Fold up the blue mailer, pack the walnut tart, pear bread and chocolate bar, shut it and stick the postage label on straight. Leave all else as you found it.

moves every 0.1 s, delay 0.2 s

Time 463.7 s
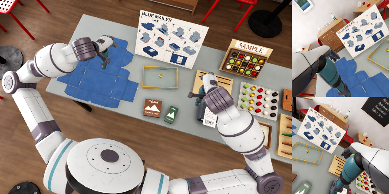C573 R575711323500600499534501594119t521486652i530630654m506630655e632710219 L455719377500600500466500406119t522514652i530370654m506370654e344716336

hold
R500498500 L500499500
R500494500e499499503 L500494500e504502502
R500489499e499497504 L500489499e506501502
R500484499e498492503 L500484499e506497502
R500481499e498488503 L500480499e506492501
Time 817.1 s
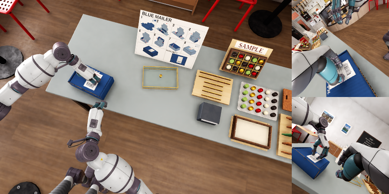C573 R444736306512582556517443580020t521537654i530578654m506578654e513750180 L421759356502600499411502546027t521466653i530418655m506418654e313721304

L493494486
L493503484t500499500
L495508489
L498511495
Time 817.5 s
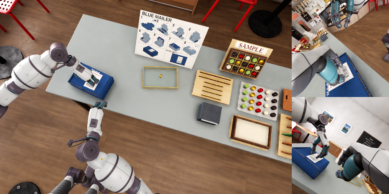C573 R444735306512582556517443580020t521537654i530578654m506578654e513750180 L419757352502600499411502546028t521467653i530418655m506418654e308721302

L500511499
L500511500
L500510500
hold
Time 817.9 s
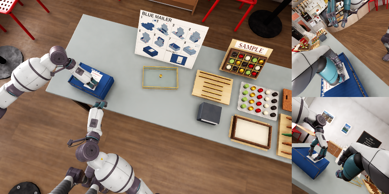C573 R444735306512582556517443580020t521537654i530578654m506578654e513750180 L418760351502600500411502546027t522466653i530418655m506418654e307722301

Lt500501501
Lt500501501
hold
L500505499t499502501
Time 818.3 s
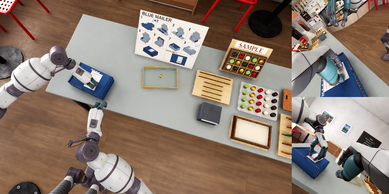C573 R444736306512582556517443580020t521537654i530578654m506578654e513750180 L418760351501600500411501546027t522465653i530418655m506418654e308722301

L500497498
L503490504
L507486514t501501500
L512487524t501499500
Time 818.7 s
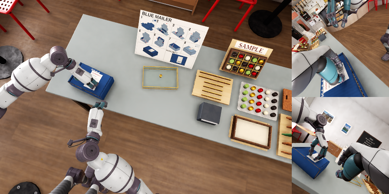C573 R444736306512582556517443580020t521537654i530578654m506578654e513751180 L418758351502600499411502546029t521467654i530418655m506418654e308722302

L515494529
L515500530
L512507525
L508510516
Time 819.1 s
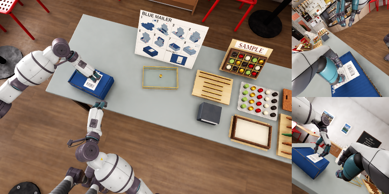C573 R444735306512582556517443580020t521537654i530578654m506578654e513750180 L425755363502600498411503546028t521466654i530418655m506418654e318718307

L503511507
L500511502
L499512500
L500510500
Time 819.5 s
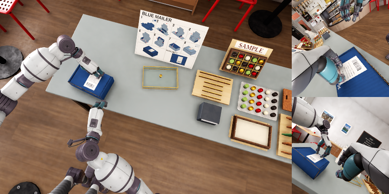C573 R444735306512582556517443580020t521537654i530578654m506578654e513750180 L426759366502600499411503546028t521466654i530418655m506418654e322718308

L500511499t500501499
hold
L500510500
hold
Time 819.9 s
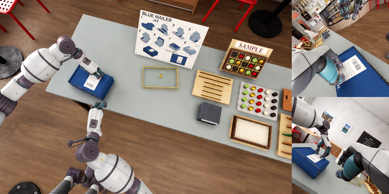C573 R444735306512582556517443580020t521537654i530578654m506578654e513750180 L426759366501600500411501546028t521466653i530418655m506418654e322718308

L500504500t500505501i500495500m500494500
L500495500t500510501i500490500m500489500
L496479501t500512501m500489500
L489459502i500495500m500495500e487484506
L476455502500498499500t500501500m500500501
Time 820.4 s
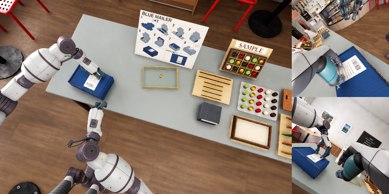C573 R444736306512582556517443580020t521537654i530578654m506578654e513751180 L426758366501600499411502546041t521472653i530411655m506411654e322718309

L463466501499495498500i500501500m500502500
L452479502499492498500
L446486503499489497500
L445490503498488496500t500499500
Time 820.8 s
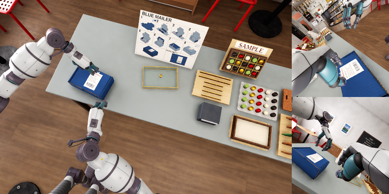C573 R444735306511582556517443580020t521537654i530578654m506578654e513750180 L412741367504600500408504540046t521476653i530409655m506409654e309712308

L445492502498487496500
L445491502499487497500
L445491501499487497500e452490473
L445491502499487496500e453488472
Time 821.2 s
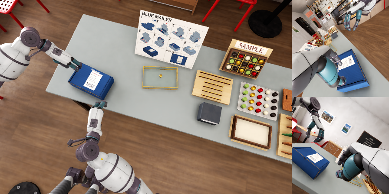C573 R444735306511582556517443580020t521537654i530578654m506578654e513750180 L392737369509600499404509525045t521475653i530409655m506409654e288711298

L445491502499488496500
L445492502499488496500
L445490502499487497500
L457493501499490498500
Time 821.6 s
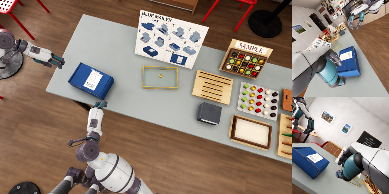C573 R444736306511582556517443580020t521537654i530578654m506578654e513750180 L369733370514599500401514507045t521475653i530409655m506409654e269706287

L479497500
L496500500500499500500
hold
L501500501
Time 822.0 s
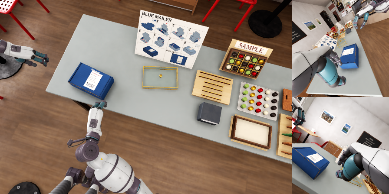C573 R444735306512582556517443580020t521537654i530578654m506578654e513750180 L355730370517598501402517495045t521475653i530409655m506409654e261703281

hold
hold
hold
hold
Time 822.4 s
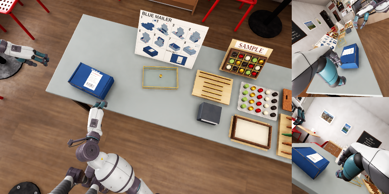C573 R444735306512582556517443580020t521537654i530578654m506578654e513750180 L355730371517599501402517495045t521475653i530409655m506409654e261703281

hold
hold
hold
hold
